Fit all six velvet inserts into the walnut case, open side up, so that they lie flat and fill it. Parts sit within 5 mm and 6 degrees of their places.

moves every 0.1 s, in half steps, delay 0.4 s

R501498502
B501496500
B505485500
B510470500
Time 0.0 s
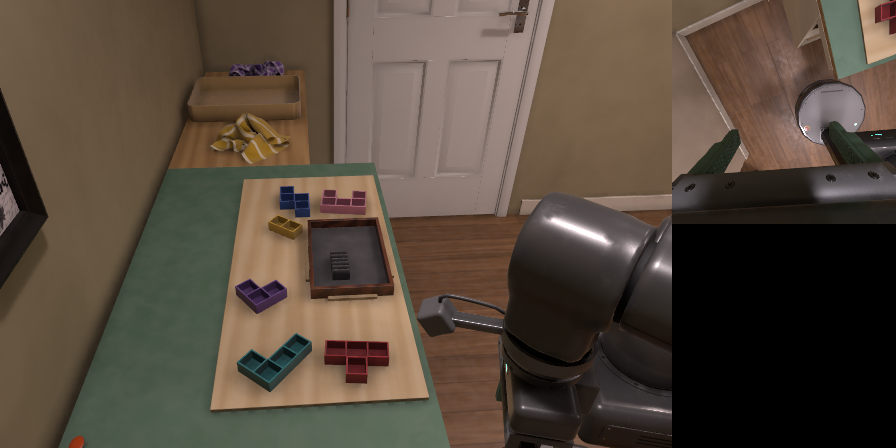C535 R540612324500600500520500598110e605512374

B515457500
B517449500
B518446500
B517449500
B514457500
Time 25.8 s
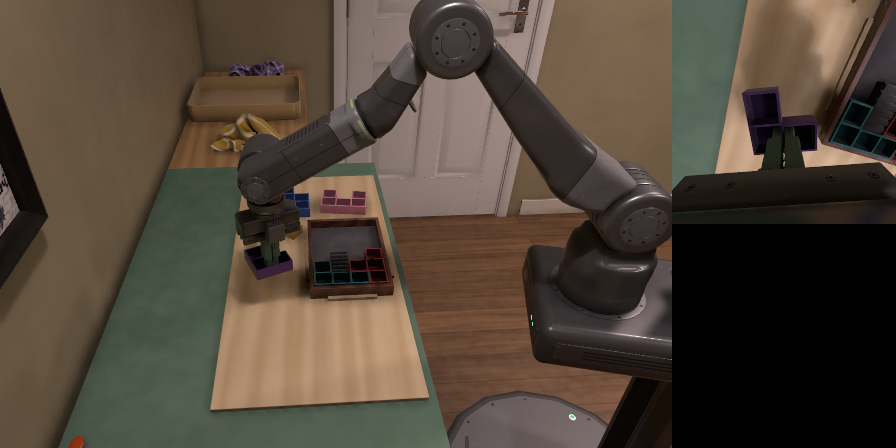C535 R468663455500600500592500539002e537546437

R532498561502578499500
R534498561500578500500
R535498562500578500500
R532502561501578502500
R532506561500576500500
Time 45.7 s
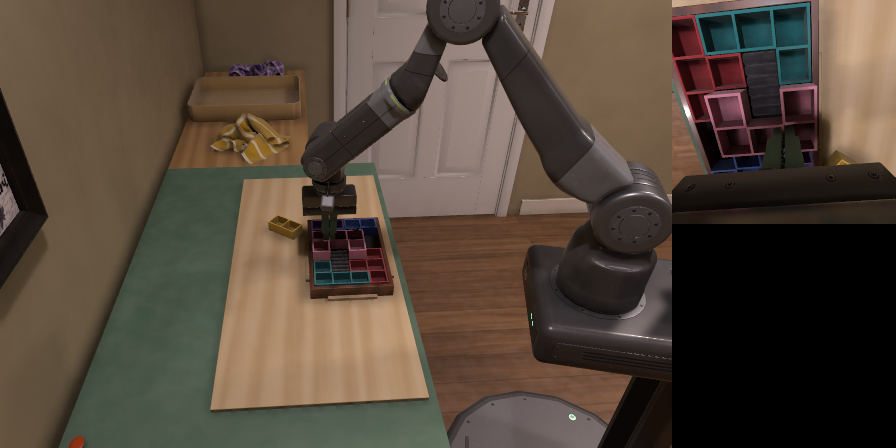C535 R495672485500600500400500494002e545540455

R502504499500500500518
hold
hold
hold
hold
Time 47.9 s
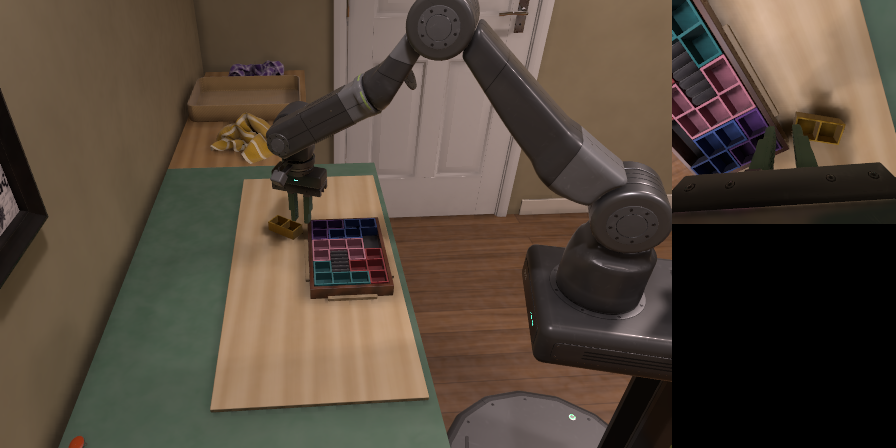C535 R477667500501600500407501537020e540548462

R497500503
hold
hold
hold
R501506497
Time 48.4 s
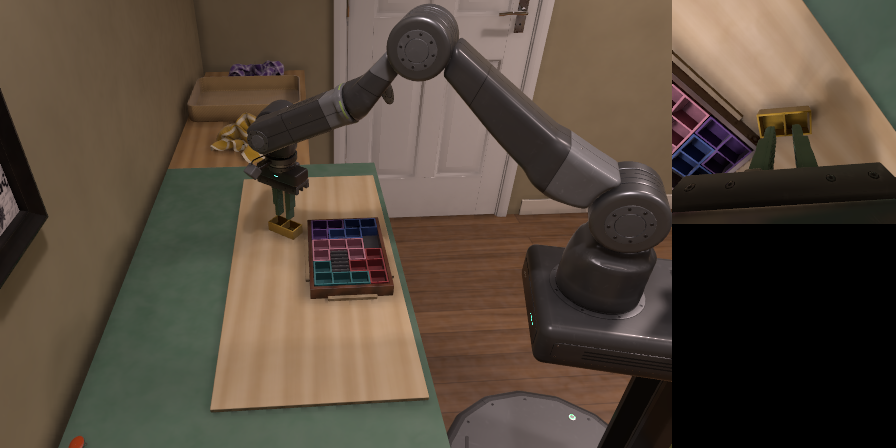C535 R469670508500600500417500556020e534558467

R502514499
R502524499
R502528499
R501528497
R503524497
R502516499
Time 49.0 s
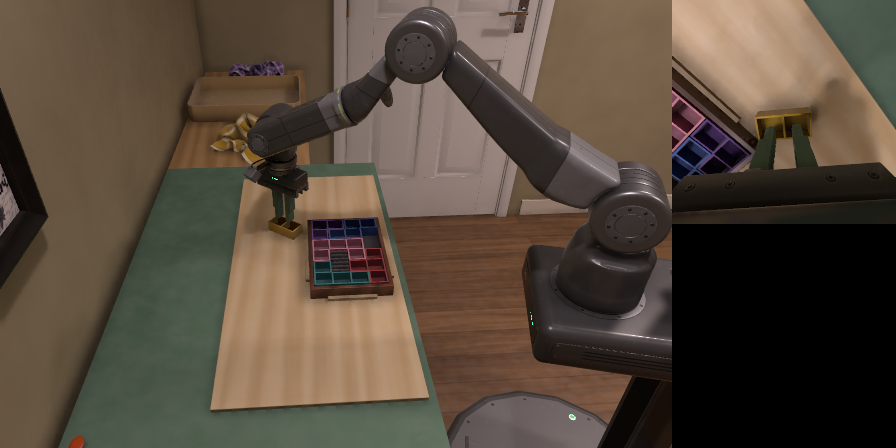C535 R469672508500600500417500555020e533559467

R502508499
hold
hold
R500498500500500500480
hold
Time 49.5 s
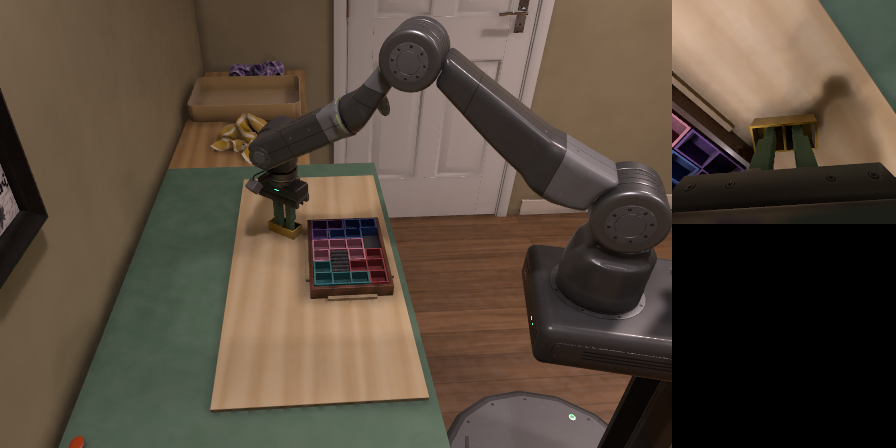C535 R469679508500600500417500555020e531563468

R502498499
hold
hold
hold
hold
hold
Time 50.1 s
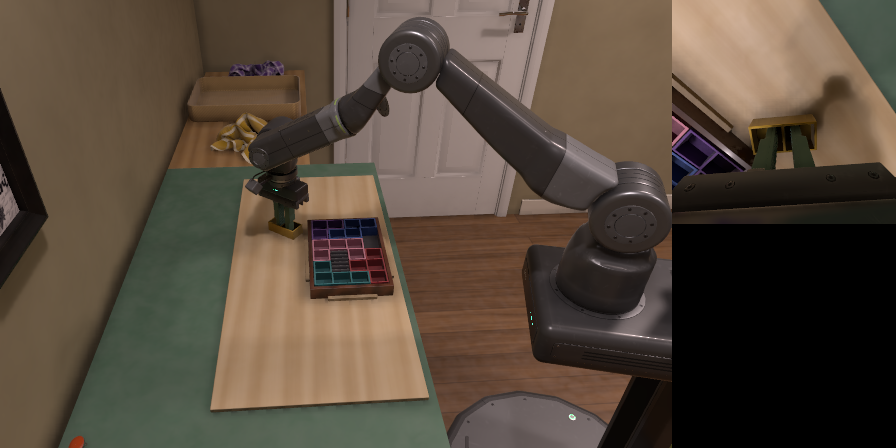C535 R469679508500600500417500555005e531563468

R501492497
R501482497
R502462499
R502444499
R510440497500504500500
R521448493500510500500
R548464485500524500500
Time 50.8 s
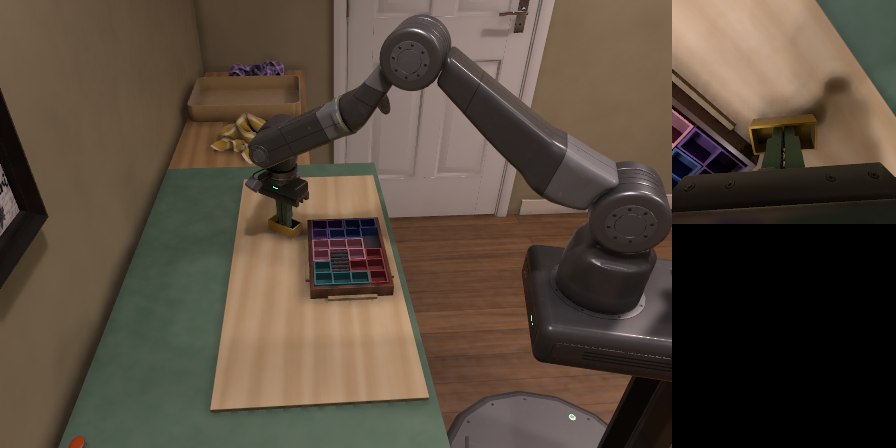C535 R469676507500600500417500555002e532562468

R574480474500538500500
R591492469500546500500
R598498466499552498500
R603500467499554498500
R603504467500552500500
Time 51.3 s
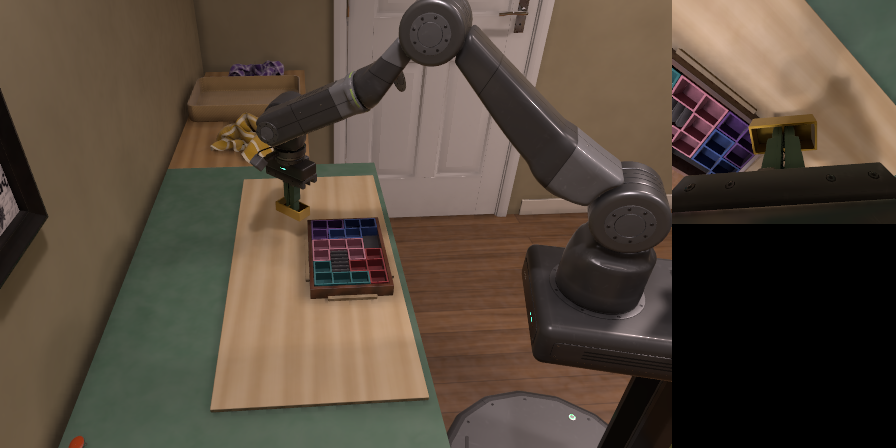C535 R476664505500600500425500566002e538552466

R598512466500550500500
R591518469499548498500
R574518474499540498500
R557514482500530500500
R534508489500518500500
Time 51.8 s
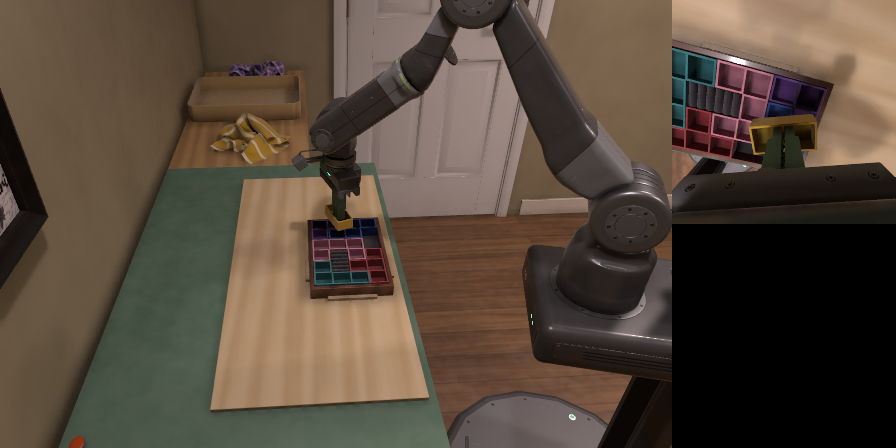C535 R503664497499600500465500593002e551537461

R517504493500508500500
hold
hold
hold
R502502499
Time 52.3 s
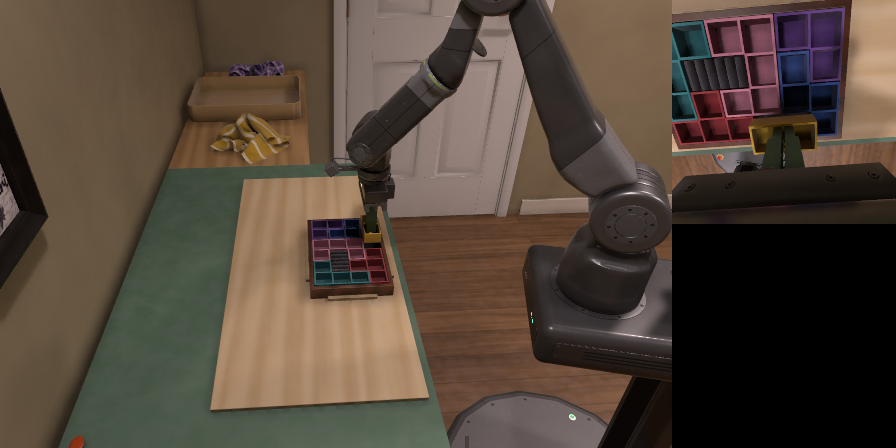C535 R518668492500600500493500600002e557532460

R502506499
R500512500
R500516500
R502522499
R502524499
R502528499
